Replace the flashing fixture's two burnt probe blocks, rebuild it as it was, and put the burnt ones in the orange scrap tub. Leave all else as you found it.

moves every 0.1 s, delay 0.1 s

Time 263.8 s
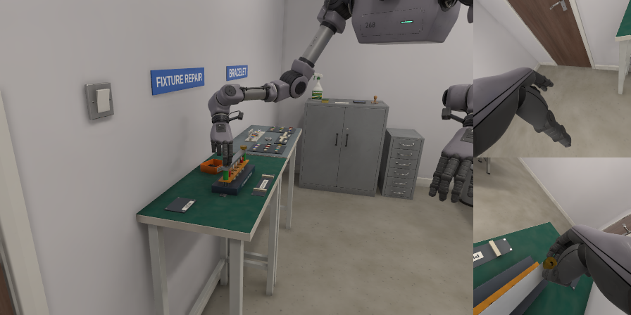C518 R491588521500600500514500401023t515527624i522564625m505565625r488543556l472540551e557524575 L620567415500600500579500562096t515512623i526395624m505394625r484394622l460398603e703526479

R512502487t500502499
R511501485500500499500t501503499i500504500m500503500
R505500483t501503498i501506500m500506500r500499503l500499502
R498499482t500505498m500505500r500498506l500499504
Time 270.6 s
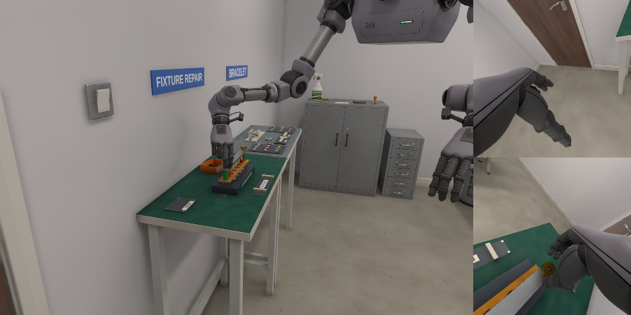C518 R493589518500600500514500401044t511513624i523572625m505572625r489540566l473537559e557523573 L619567415500600500579500562096t515512623i526395624m505394625r484394622l460398603e703526479

R506500487t505505500
R501500485t503507500
R495499485t501508499
R490499485t498509499
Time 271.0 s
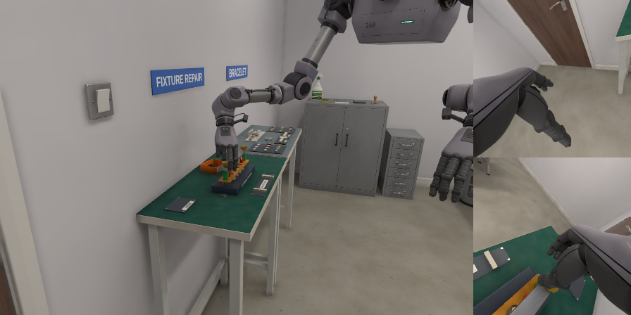C518 R496589513501600500514500401043t519514625i523572625m505572625r489540566l473537559e560525570 L620567415500600500579500562096t515512623i526395624m505394625r484394622l460398603e703526479

R482497487t496509499
R477497493t493505500
R478498506t493501500
R486500517t498498500
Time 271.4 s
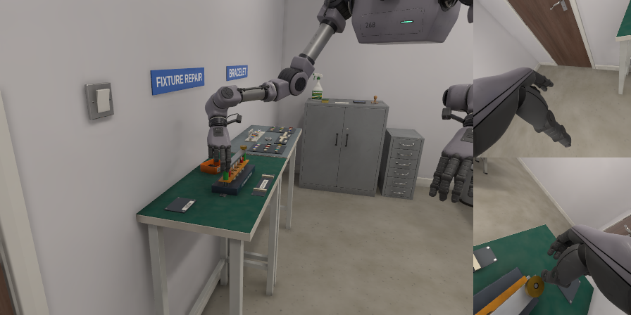C518 R488588509500600500514500401033t516524624i523572625m505572625r489540566l473537559e554520564 L619567415500600500579500562096t515512623i526395624m505394625r484394622l460398603e703526479

R494500522t500497500
R502501523
R511500519
R516500516
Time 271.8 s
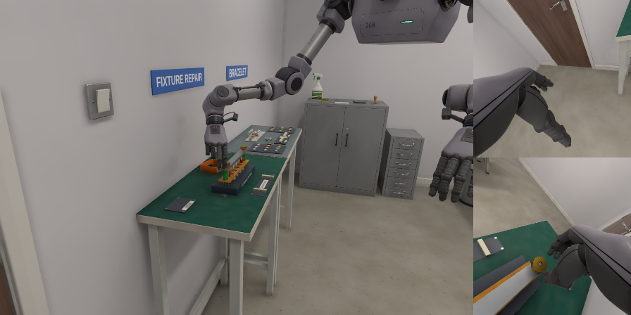C518 R487589518500600500514500401035t515522624i523572625m505572625r489540566l473537559e552520569 L619567415500600500579500562096t515512623i526395624m505394625r484394622l460398603e703526479

R511500508
hold
hold
hold
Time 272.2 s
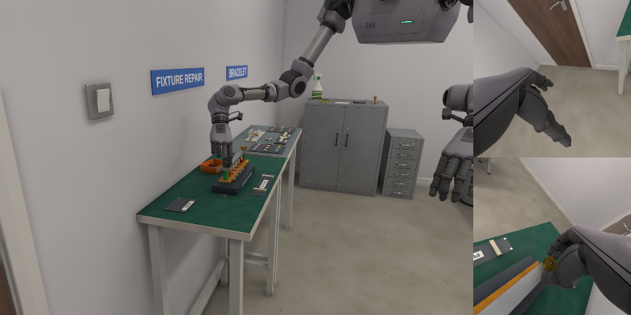C518 R491588521500600500514500401036t515522624i523572625m505572625r489540566l473537559e556523575 L620567415500600500579500562096t515512623i526395624m505394625r484394622l460398603e703526479

R500501500500502500500t500501500i500499500m500499500
R500501499500504500500t500505500i500496500m500495500
R500501499500504500500t500508500i499492500m500492500
R500501500500506500500t500501500i500499500m500499500
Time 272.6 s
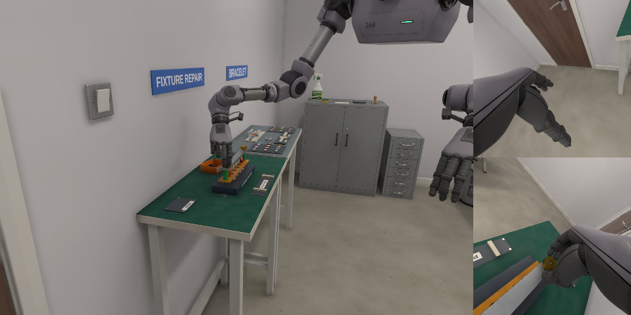C518 R491589521500600500510500401030t515524624i523570625m505570625r489540566l473537559e557524575 L620567415500600500579500562096t515512623i526395624m505394625r484394622l460398603e703526479

R500500500500515500500t500504499i500499500m500499500r500500499
R501500500500524500500t501509498i500497499m500498499r500500497l500500498
R501501500500536500500t501515496i499493498m500493498
R500501499500546501500r500500497l500500497
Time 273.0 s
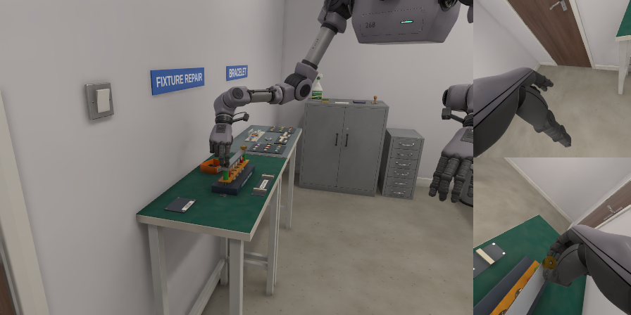C518 R491589521500600500482501402023t515529624i522567625m505566625r489540564l473537558e562526578 L620567415500600500579500562096t515512623i526395624m505394625r484394622l460398603e703526479

R501501498500550501500t502513497i499493499r500500497
R501500498500550501500t503513497l500500498
R500500498500550501500r500500497l500500498
R500500498500551501500l500500498
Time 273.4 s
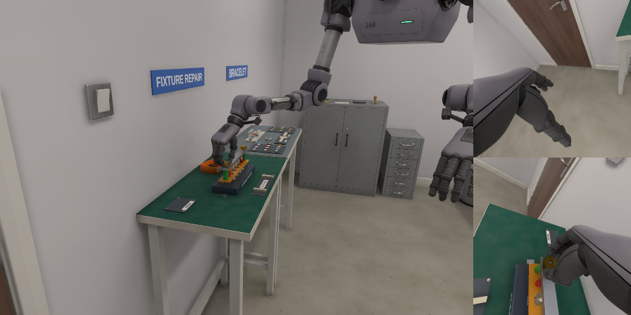C518 R491589521501600500420500440021t514529624i522566625m505565624r489540561l473537556e578532575 L620567415500600500579500562096t515512623i526395624m505394625r484394622l460398603e703526479

R500500498501550501500r500501497l500501498
R499500498501550500500
R499500498501550500500t504513497i499493498r500501498l500501498
R499500498501550501500
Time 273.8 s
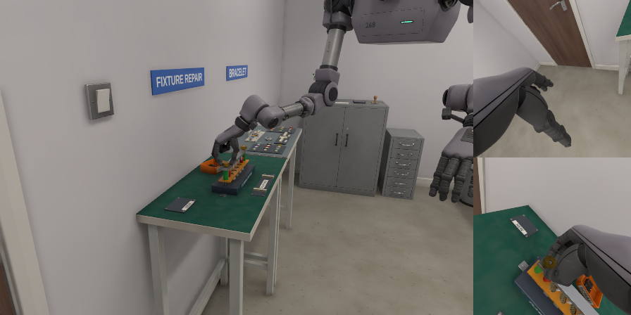C518 R491589521501600499401501511021t514529624i522566625m505565624r488541558l473538553e585532562 L620567415500600500579500562096t515512623i526395624m505394625r484394622l460398603e703526479

R498500498501549501500t504513496r500501498l500501498
R498500499501549500500
R498500499501551500500
R498500499501550500500
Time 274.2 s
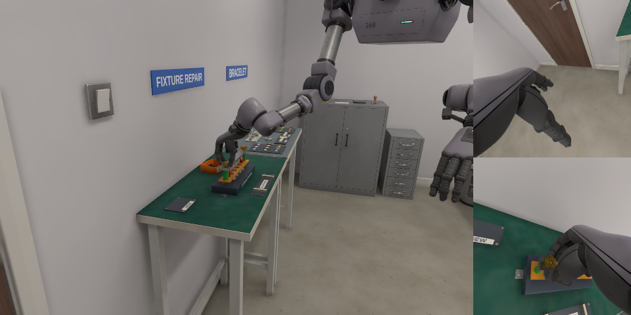C518 R491589520500600499434500575021t514529624i522566625m505565624r488542556l472539551e576525548 L620567415500600500579500562096t515512623i526395624m505394625r484394622l460398603e703526479

R498499499501542499500
R498499500501531499500
R498499500500517500500
hold
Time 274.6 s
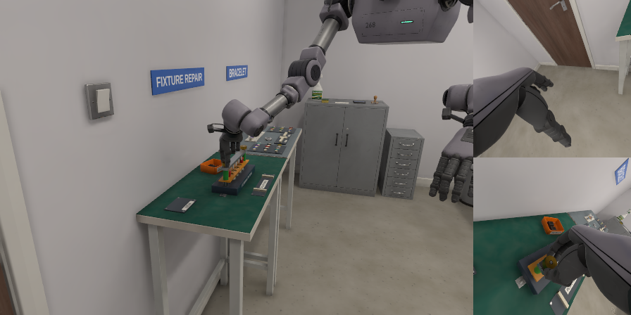C518 R491589520499600500484500599021t513530623i522567625m505565624r488542555l472539551e559511536 L620567415500600500579500562096t515512623i526395624m505394625r484394622l460398603e703526479

Rt506513497r500501500l500501500
R498499501500500499500
hold
Rt503510497i499494498m500497499
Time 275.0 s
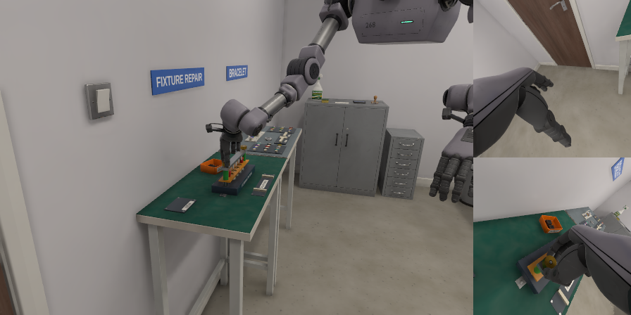C518 R491589520500600500486500599021t515529624i522567625m505565624r488543555l472540551e558510535 L620567415500600500579500562096t515512623i526395624m505394625r484394622l460398603e703526479

R498499500500498500500t501503499i500498500m500499500
R498500500500495500500t499500500i500501500m500501500
R498500500500485500500t500499500
R498500500500475500500i500501500m500501500
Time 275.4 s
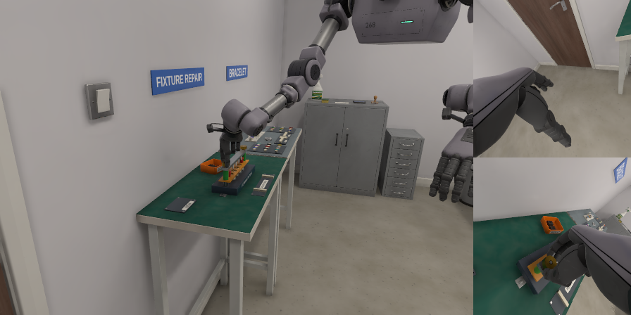C518 R490589520500600500480500598024t514528624i522568625m505566625r488543555l472540551e559511536 L620567415500600500579500562096t515512623i526395624m505394625r484394622l460398603e703526479

R500500500500463500500t500499500i500501500m500501500
R500500500500455500500
R502501501501451500500t500499500m500501500
R501501501501451500500
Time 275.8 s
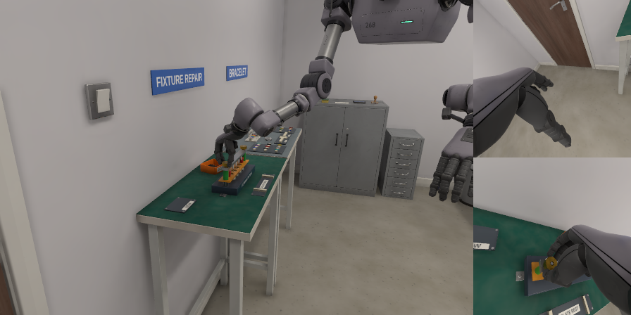C518 R490589520500600500429500571027t514526624i522569625m505568625r488543555l472540551e573523545 L620567415500600500579500562096t515512623i526395624m505394625r484394622l460398603e703526479

R500500501500450500500
R500500501499449500500r500499501l500499501
R501500501499451500500
R500500500499451500500
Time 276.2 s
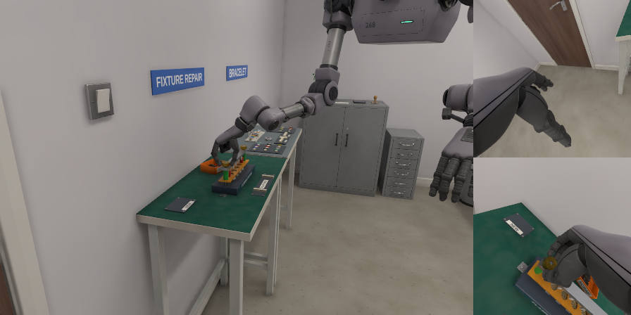C518 R491589520501600501400501503028t515526624i522569625m505568625r488543556l472540552e584531559 L620567415500600500579500562096t515512623i526395624m505394625r484394622l460398603e703526479

R500500500499450500500r500500501
R500500501499450500500t500499500m500501500r500499505l500499503
R500500501499450500500t500498500i500501500r500499505l500499505
R499500500500450499500r500499505
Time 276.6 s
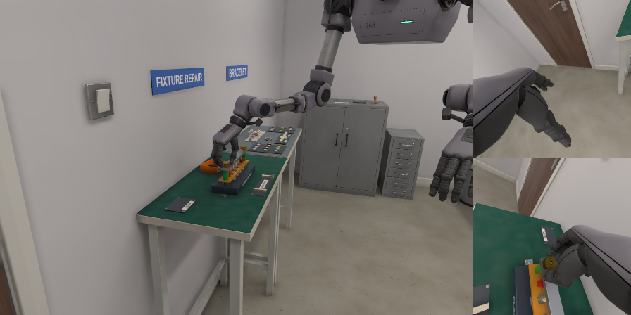C518 R491589521499600501424500435028t515525624i522569625m505569625r488542559l473539554e581532573 L620567415500600500579500562096t515512623i526395624m505394625r484394622l460398603e703526479

R499500500500449499500r500499504l500499504
R499500500499449499500r500499504
R500500500499450498500m500501500
R499499500499449498500l500500501
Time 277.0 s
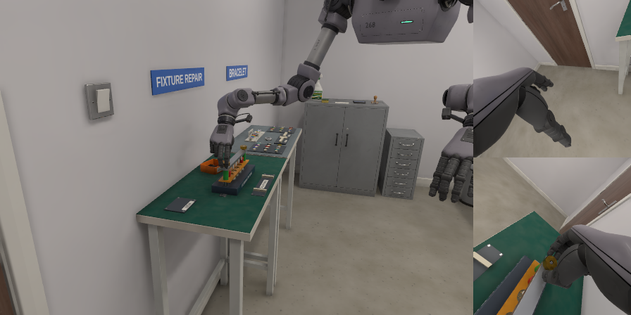C518 R491590521499600501490501400031t515524624i523570625m505569625r489540565l473538558e565528578 L620567415500600500579500562096t515512623i526395624m505394625r484394622l460398603e703526479

R499498500499451498500r500500501l500500501
R499499500500452499500
R500499499500461499500
R501498499500470498500
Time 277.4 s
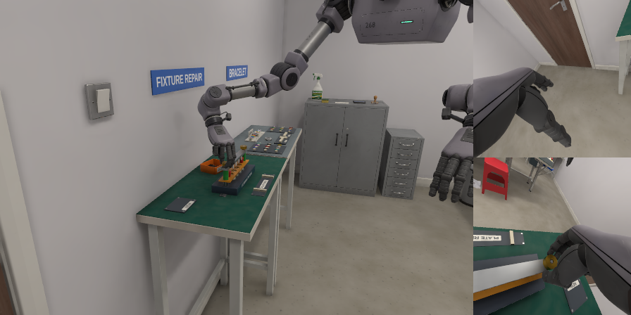C518 R490589521498600500558501418031t515524624i523570625m505570625r489540566l473537559e546515565 L620567415500600500579500562096t515512623i526395624m505394625r484394622l460398603e703526479

R501498501501482498500
R501497499501493499500
R502499500
R501500500500500500500
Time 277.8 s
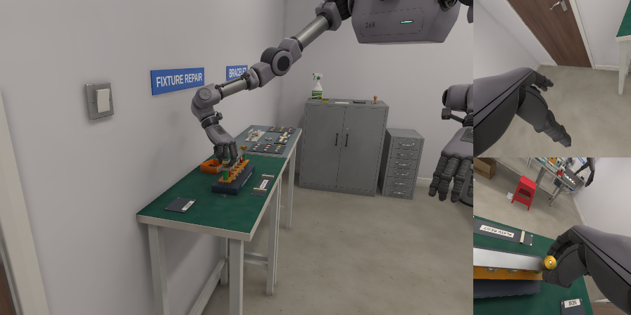C518 R490589521500600500575500434031t515524624i523570625m505570625r489540566l473537559e536502554 L619567415500600500579500562096t515512623i526395624m505394625r484394622l460398603e703526479

hold
hold
R501501501500502500500
R500501500500504500500t500503500i500496500m500497500
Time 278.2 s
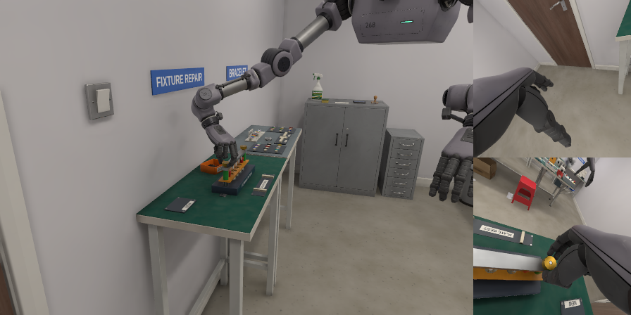C518 R490589521500600500575500433031t515524624i523570625m505570625r489540566l473537559e537502554 L620567415500600500579500562096t515512623i526395624m505394625r484394622l460398603e703526479

R501501500500505500500i500495500m500496500
R499499500500507500500t500504500m500496500
R500500501500514500500i500495500m500496500
R500501500500524500500t501498501i500499500m500496501
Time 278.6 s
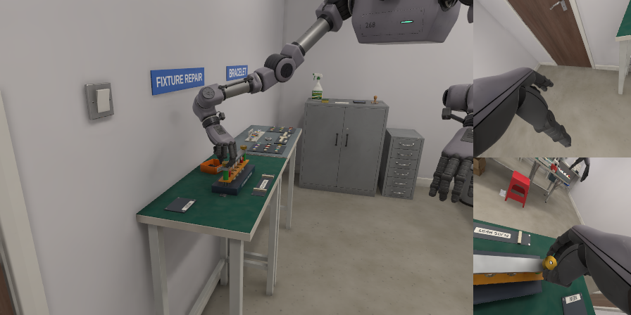C518 R490589521500600500567501426025t514527624i522567626m505566625r489540566l473537559e540507558 L620567415500600500579500562096t515512623i526395624m505394625r484394622l460398603e703526479

R501501500500536500500t501502500i500497499m500499500
R500500501500545500500t502510498i500495499m500498499r500500498l500500498
R500500501499550501500t501516496i499492498m500494497r500500497
R500500500499550501500m500493497l500500497
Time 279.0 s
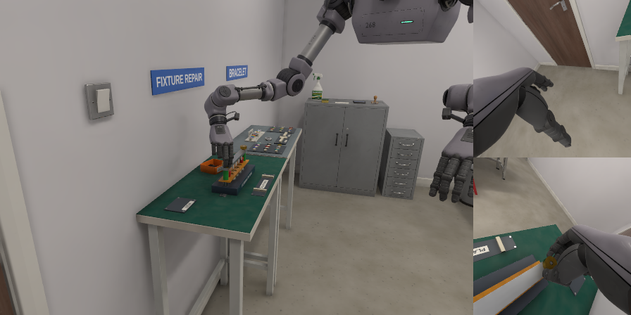C518 R491589521500600501516501401023t515528624i522566626m505566626r489540565l473538558e553521572 L620567415500600500579500562096t515512623i526395624m505394625r484394622l460398603e703526479

R500500499499550501500t501514496i499489497m500490496r500500497
R499500499500550501500r500500497l500500498
R499500500500550501500i499490497l500500498
R499500500500551501500t502514496m500491497r500500497l500500498
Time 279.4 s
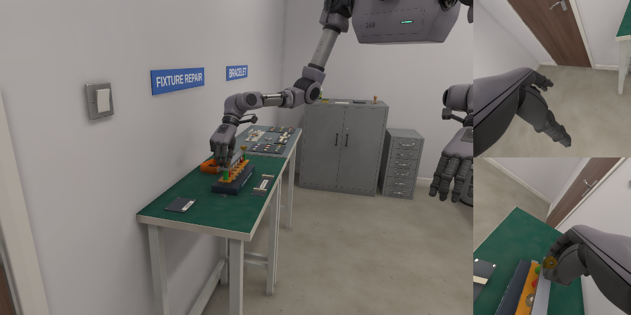C518 R491589521501600500452501412022t514529624i522565625m505566625r489540562l473537556e572530578 L620567415500600500579500562096t515512623i526395624m505394625r484394622l460398603e703526479

R499500500501550501500
R499500500501548501500r500501497l500501498
R499499500501541501500
R500499500501529501500
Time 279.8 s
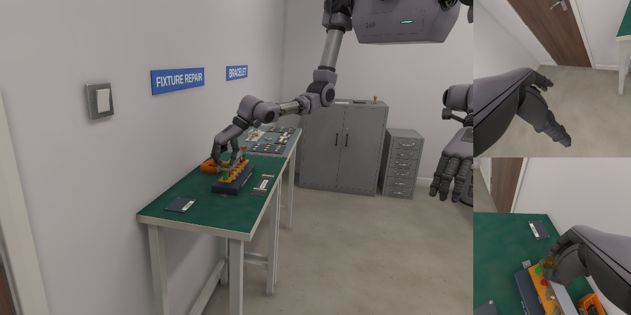C518 R491589520501600499403501476022t514528624i522565625m505565625r488541558l473538553e584532568 L620567415500600500579500562096t515512623i526395624m505394625r484394622l460398603e703526479

R500499500501517501500r500501499l500501498
hold
hold
hold
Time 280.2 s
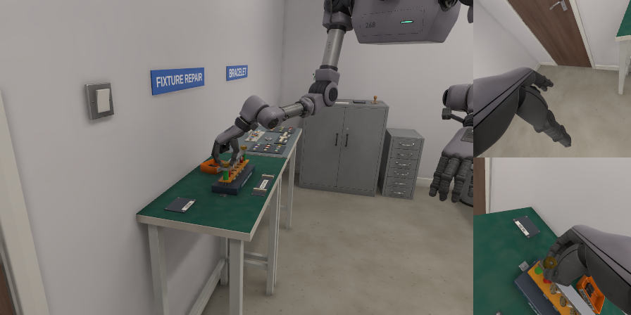C518 R491589520500600500400500497022t514528624i522565625m505566626r488542557l472539551e585532563 L620567415500600500579500562096t515512623i526395624m505394625r484394622l460398603e703526479

R500499500501511500500
R499499500501524500500
R499500500500535500500
R500500500500543500500t504515496r500501499l500501500
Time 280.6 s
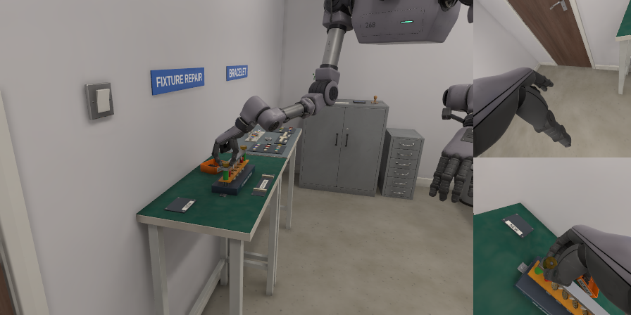C518 R490589520500600500402500520022t514528624i522564625m505565626r488542557l472539551e584531559 L620567415500600500579500562096t515512623i526395624m505394625r484394622l460398603e703526479

R500499500500547500500
R500499500500547500500
R500499500500547500500
R498499498500546500500t507515496m500495498
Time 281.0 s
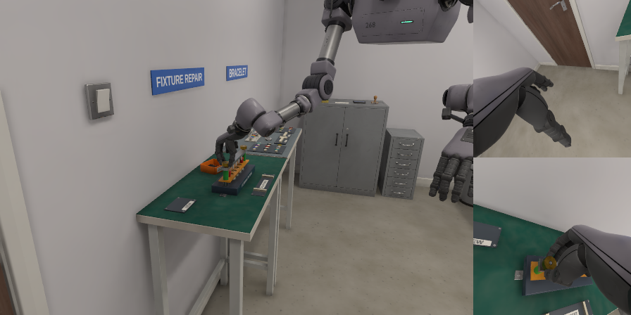C518 R491589521500600500438500578020t512528624i522564625m505563625r488543556l472540551e575524547 L620567415500600500579500562096t515512623i526395624m505394625r484394622l460398603e703526479

R498499498500538499500
R498499499500529499500t510515496
R499499499500517500500
R499499499500507500500t512516496m500493498
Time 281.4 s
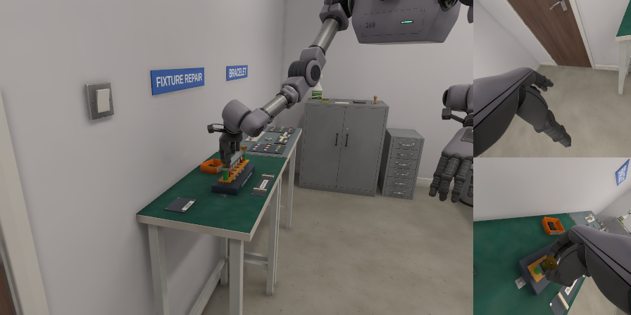C518 R490589521500600501483499599021t510528624i522564625m505564625r488543556l472540551e559511536 L620567415500600500579500562096t515512623i526395624m505394625r484394622l460398603e703526479

hold
hold
R498499499499499500500t510512497i499493498m500495498
R498499499499495500500t503504499i500498499m500498499
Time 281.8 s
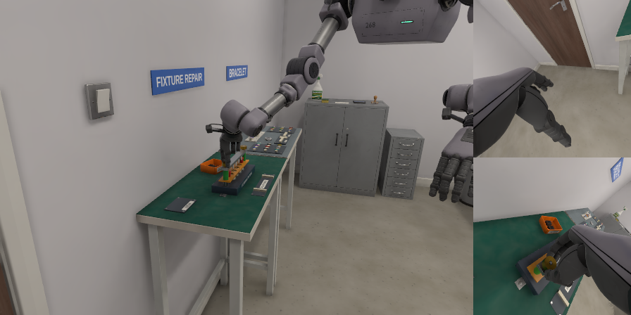C518 R490589521500600501485499599022t513528624i522565625m505565626r488543556l472540551e557509535 L620567415500600500579500562096t515512623i526395624m505394625r484394622l460398603e703526479

R500500499499486499500t494499500i500501500m500500499
R500500499500477500500
R501500500500473500500t495499500i500501500m500501500
R501501500500473500500t498500499i500501500
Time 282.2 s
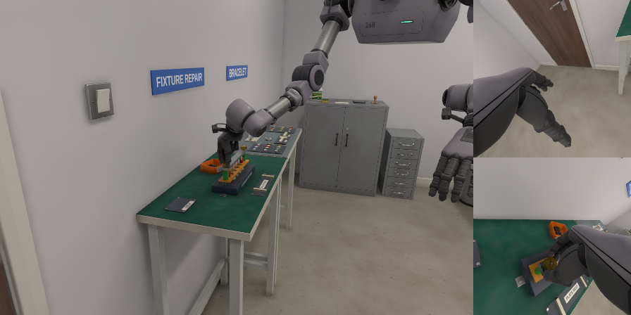C518 R490589520500600500466500594025t512526624i522566625m505566625r488543556l472540551e564516539 L619567415500600500579500562096t515512623i526395624m505394625r484394622l460398603e703526479

R500501500500472500500t499497499i500503500m500503500
R501500500500472500500t501494500i501506500m500506500r500499503l500499502
R501500500500473500500t503495501m500506500r500498506l501498505
R500501500500474500500t504497501m500504500r500497507l501498506
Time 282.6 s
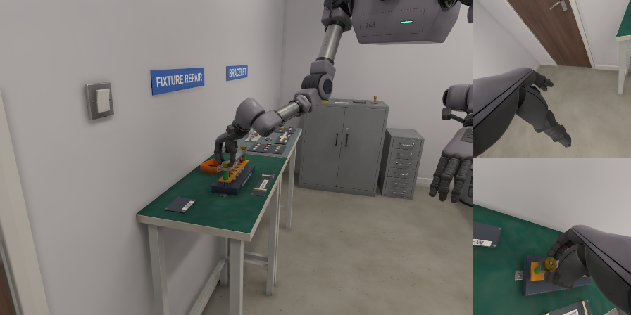C518 R490589520500600501427500568033t511522624i523570625m505570625r488542557l472539552e574524547 L620567415500600500579500562096t515512623i526395624m505394625r484394622l460398603e703526479

R500500500499484501500m500501500r500498506l500499505
Rr500499504l500500503
R500500500500500500500r500500503l500500502
hold
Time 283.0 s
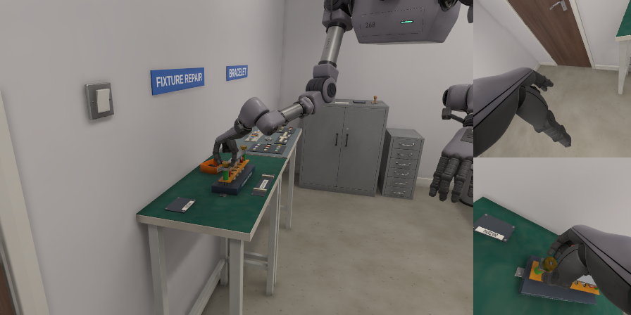C518 R490589520500600500415500553037t514521625i523572625m505573625r489540565l473538558e580527552 L620567415500600500579500562096t515512623i526395624m505394625r484394622l460398603e703526479

R500499500t501499500i500501500m500501500
R500494500t501496500i500505500m500505500
R499486500t501492500i501508500m500508500
R499474500t500490500i501510500m500510500
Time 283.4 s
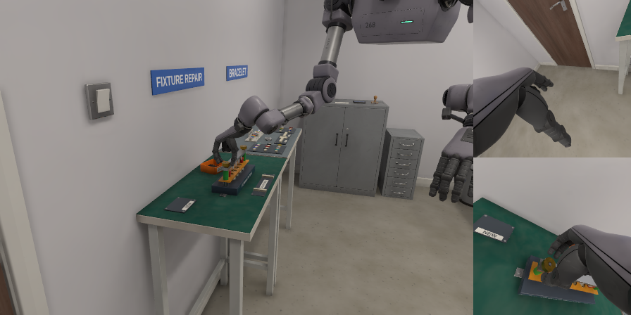C518 R490588520500600500415500553040t515519625i523574625m505574625r489540566l473538559e580527551 L620567415500600500579500562096t515512623i526395624m505394625r484394622l460398603e703526479

R500465500t500491500i501508500m500508500
R500461500m500505500
R500462500
R500470500i500501500
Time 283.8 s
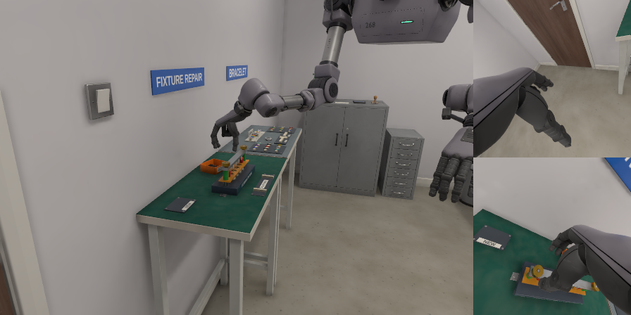C518 R490572520500600500415500553061t515509625i524585625m505585625r489540566l473538559e581527551 L620567415500600500579500562096t515512623i526395624m505394625r484394622l460398603e703526479

R500481500
R500491500
hold
hold
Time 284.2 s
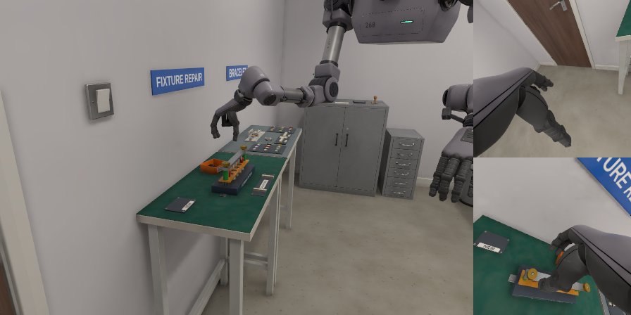C518 R490564520500600500415500553062t515508625i524585625m505585625r489540566l473538559e581527549 L620567415500600500579500562096t515512623i526395624m505394625r484394622l460398603e703526479

hold
hold
hold
hold
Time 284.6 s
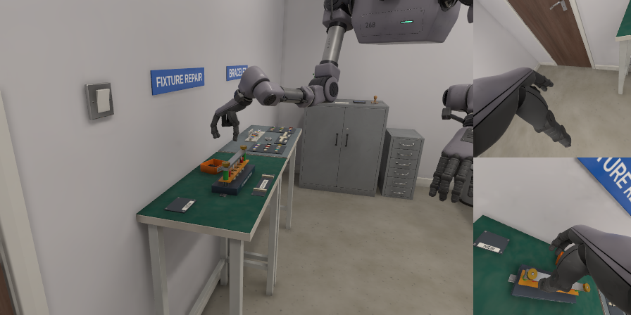C518 R490564520500600500415500553062t515508625i524585625m505585625r489540566l473538559e581527549 L620567415500600500579500562096t515512623i526395624m505394625r484394622l460398603e703526479

hold
hold
hold
hold
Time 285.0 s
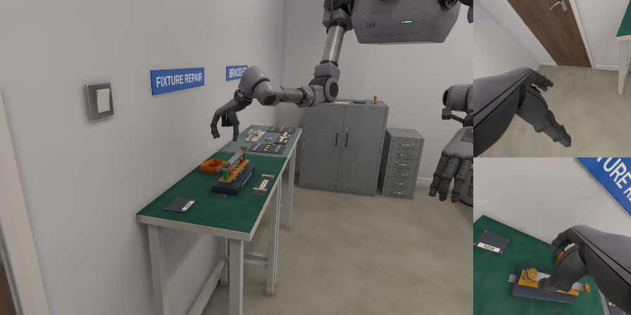C518 R490564520500600500415500553062t515508625i524585625m505585625r489540566l473538559e581527549 L620567415500600500579500562096t515512623i526395624m505394625r484394622l460398603e703526479

done
